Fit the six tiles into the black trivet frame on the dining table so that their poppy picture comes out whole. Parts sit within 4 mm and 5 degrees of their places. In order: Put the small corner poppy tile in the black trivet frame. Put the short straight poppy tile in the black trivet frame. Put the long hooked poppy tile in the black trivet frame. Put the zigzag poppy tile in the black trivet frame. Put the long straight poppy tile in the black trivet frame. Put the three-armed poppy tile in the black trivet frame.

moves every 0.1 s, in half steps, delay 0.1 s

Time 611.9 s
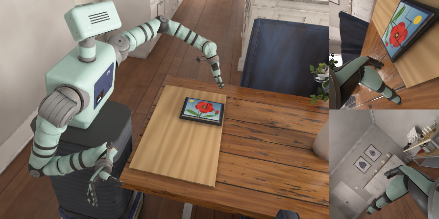C539 R464690380567487427426498432081t513490603i518589604m503590605e384722430 L588714584547586520485486598080t513510603i517411604m503411605e501643606

L522470570504486461500
L522470570501486461500
L523468572501486461500
L522468570501488461500
L518472561501490465500
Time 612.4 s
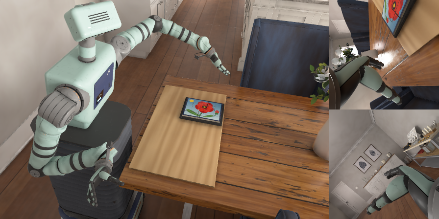C539 R464690380567487427426498432081t513490603i518589604m503590605e384722430 L596704606572562530467494594080t513510603i517411604m503411605e491647614

L515476551501492472500
L512480534500494479500
L506486519499496487500
hold
L498494501
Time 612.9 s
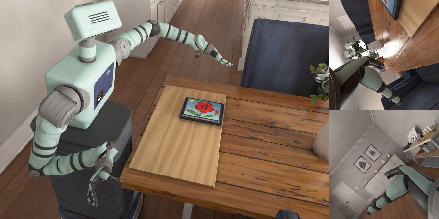C539 R464690380567487427426498432081t513490603i518589604m503590605e384722430 L600700615580550533462500592080t513510603i517411604m503411605e488653616

hold
hold
hold
hold
hold
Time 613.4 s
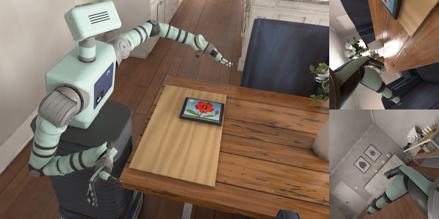C539 R464690380567487427426498432081t513490603i518589604m503590605e384722430 L600700616580550533462500592080t513510603i517411604m503411605e488653616

hold
hold
hold
hold
hold
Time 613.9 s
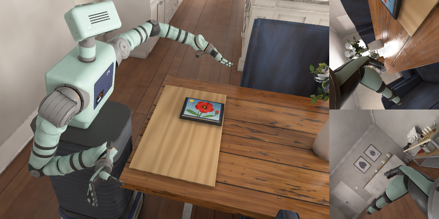C539 R464690380567487427426498432081t513490603i518589604m503590605e384722430 L600700615580550533462500592080t513510603i517411604m503411605e488653616

done
